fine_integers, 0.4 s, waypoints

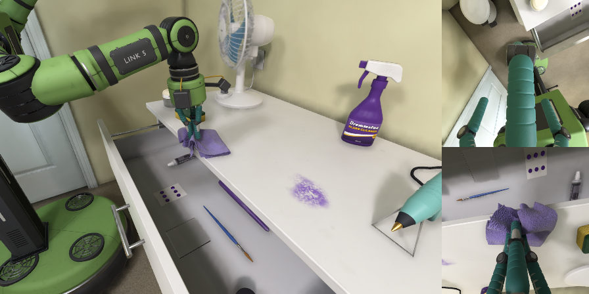R 465 -521 253, 10 -1 -99, -37 93 -5, 6. L 452 -30 561, 0 0 -100, 0 -100 0, 102. Camera 240 -963 515, 49 70 -52, 83 -56 3
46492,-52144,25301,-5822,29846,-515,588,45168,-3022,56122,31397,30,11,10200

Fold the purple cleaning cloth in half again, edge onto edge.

46668,-52207,24412,-5848,30017,-376,597,45161,-3026,56134,31398,29,14,10200
